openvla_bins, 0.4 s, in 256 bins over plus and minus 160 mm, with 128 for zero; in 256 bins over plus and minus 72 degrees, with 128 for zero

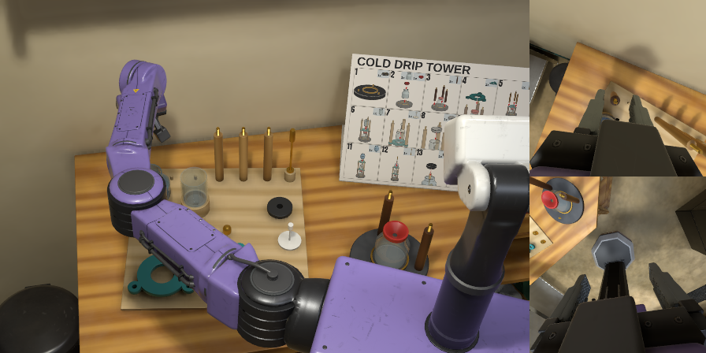R 424 81 1247, -2 67 74, 96 22 -17, 94. L -271 -117 1703, -18 31 93, 93 -26 26, 41. Base. Camera 1377, 2 -67 -74

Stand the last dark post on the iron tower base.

128 128 128 128 128 128 255 127 137 138 128 128 128 111 128 128 128
